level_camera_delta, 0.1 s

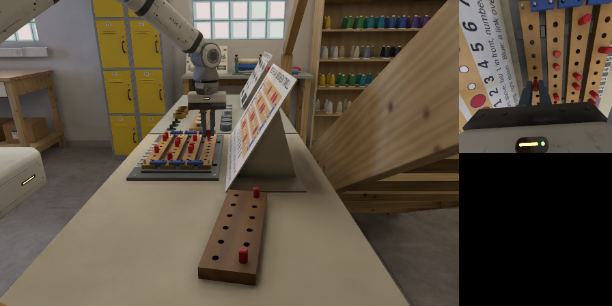R -66 272 919, 0 100 0, -100 0 2, 12. Camera 348, 0 35 94, 100 1 0

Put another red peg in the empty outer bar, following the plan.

R500507500500500500488
